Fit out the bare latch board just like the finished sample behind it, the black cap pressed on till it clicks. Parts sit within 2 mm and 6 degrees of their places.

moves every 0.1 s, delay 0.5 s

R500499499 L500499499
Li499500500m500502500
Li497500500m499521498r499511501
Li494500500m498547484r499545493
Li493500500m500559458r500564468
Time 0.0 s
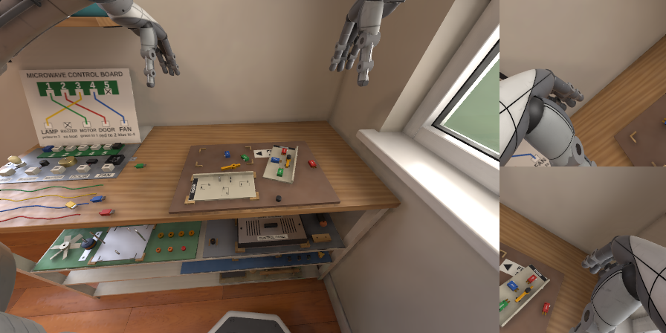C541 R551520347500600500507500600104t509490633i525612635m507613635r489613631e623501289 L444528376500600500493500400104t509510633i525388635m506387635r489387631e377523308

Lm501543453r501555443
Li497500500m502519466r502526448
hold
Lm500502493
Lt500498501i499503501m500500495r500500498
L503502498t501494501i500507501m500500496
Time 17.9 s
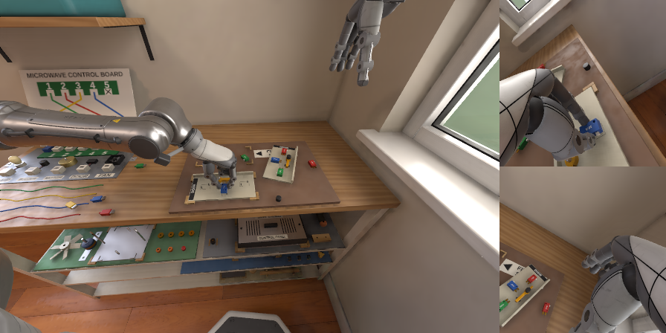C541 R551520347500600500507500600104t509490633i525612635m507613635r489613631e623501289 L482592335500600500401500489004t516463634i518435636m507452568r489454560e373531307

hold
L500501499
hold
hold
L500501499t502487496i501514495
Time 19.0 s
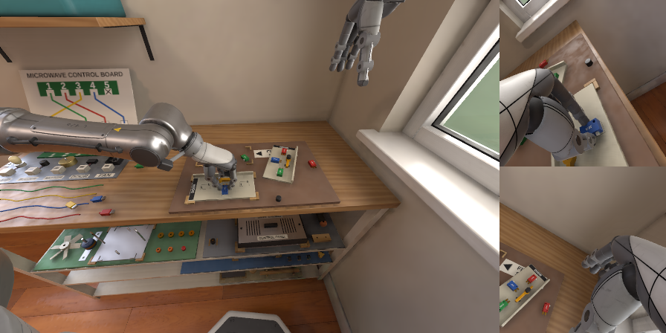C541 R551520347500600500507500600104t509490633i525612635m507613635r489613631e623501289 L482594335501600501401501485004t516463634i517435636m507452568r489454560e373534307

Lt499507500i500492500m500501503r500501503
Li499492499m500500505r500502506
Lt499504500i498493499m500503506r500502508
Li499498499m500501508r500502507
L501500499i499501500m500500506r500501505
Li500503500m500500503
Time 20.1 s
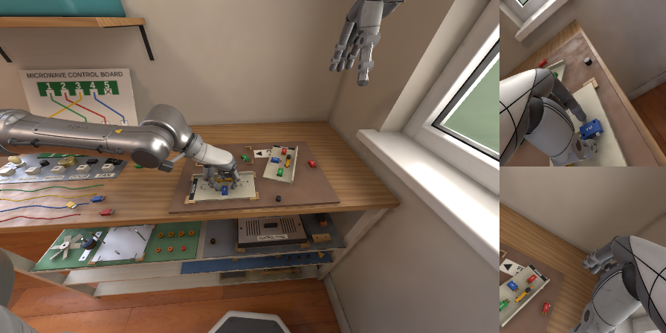C541 R551520347500600500507500600104t509490633i525612635m507613635r489613631e623501289 L482595335501600501401501485017t515472634i516425635m507453578r489457570e373534307

Ri494500500m498457486r499460495
Ri493500499m499441461r500434467
Ri494500499m501453449r500443446
Rm502477460r502471450
Rm501494481r501494473 Lt500499500
Rm501499494
Rm500500498r500500495
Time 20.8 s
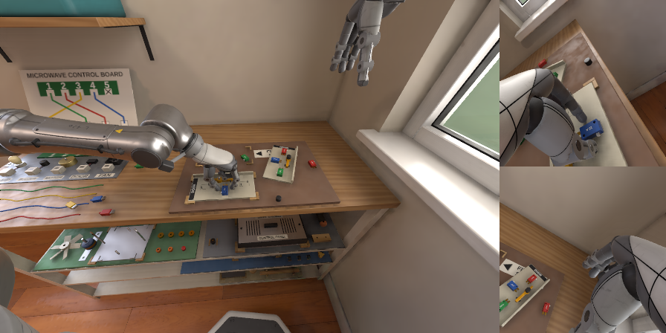C541 R551520347500600500507500600091t509490633i521612635m505582629r488588631e623501289 L482595335501600501401501485015t515472634i516427635m507453580r489457571e373534307

R500500499t500503501i500495502 L500499499
R496504501500502500500t501506501i500490502 L500491499
R491511503500504500500t501509500i500487501 L499481499t500499500e501487497
R484520507500507500500t502511500i500488500 L494478500500498500500e497484492
R477529511500510500500t502510500i500491500 L486481502500496500500
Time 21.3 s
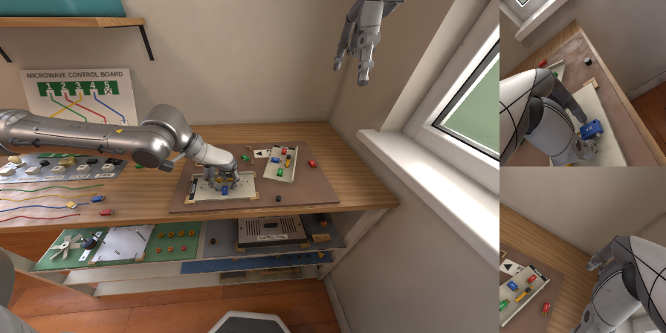C541 R551520347500600500507500600074t509490633i516612634m507547581r489543575e623501289 L482595335501600501401501485015t515472634i516427635m507453580r489457571e373534307

R470537514500513500500t502510500i500491500 L477489504500493500500t500501500
R467541516501514500500t502510500i500490500 L469495505500490500500
R466543517501515500500t502511500i500490500 L463499505499487500500
R466543516501515500500t502511500i500490500 L461499506499486501500
R467543516500515500500t502510500i500490500 L461497506500487501500
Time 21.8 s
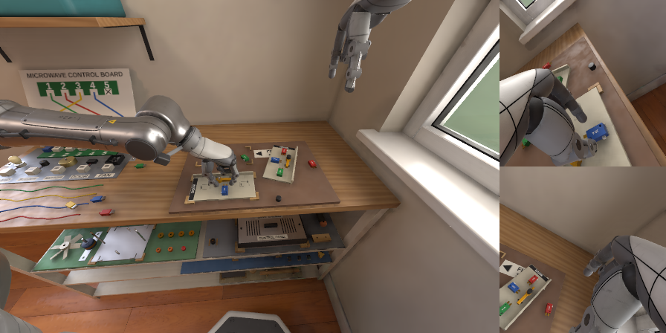C541 R547524349500600500513500599058t510499634i516599636m507547580r489543572e620501292 L481589336501600501401501484014t515471634i516427635m507453580r489457571e372530305

R467543516500515500500t501509500i500489499 L461494506500487501500
R467543517501515500500t501507500i500494499e453507524 L461490506500487501500
R467543517501514500500t501507500i500495500e451506521 L462487506500487501500
R468542516501515500500t500501499i501495499r500500499 L462485506500487501500
R468543516501515500500t500498500i500501500 L462484506500486501500
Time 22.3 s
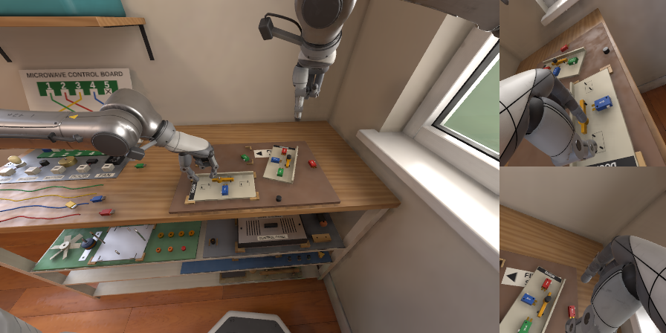C541 R529548359500600500540500592032t513517634i516583636m507547580r489543572e600505311 L463586339501600500407501464015t515472634i516427635m507453580r489457571e361526287

R468543517501514500500t500500501i500499500 L462485506500487501500
R469541516501514500500t500503501 L463485506500487501500
R473532513501512500500t501505500 L468487505500489501500
R479522510501510501500t501511498i501491498m500500499 L475490503500491501500
R487515507501506501500t500502500i499500500m500499500 L484493502500494501500
